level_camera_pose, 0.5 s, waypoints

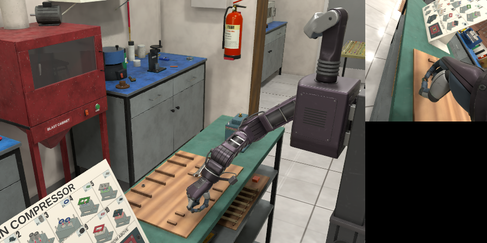R 53 750 992, 1 100 0, -88 1 -47, 3, tips 14 27 90, 15 49 91, 6 37 55, -8 34 49, -18 33 45. Base. Camera 775, 0 39 92, 100 0 0
R513688498501600500412501453003t500500500i500500500m500500500r500500500l500500500 B500500500

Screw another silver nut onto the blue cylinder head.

R520680525500600500402500480000t500503499i501497499m499501498r499501499
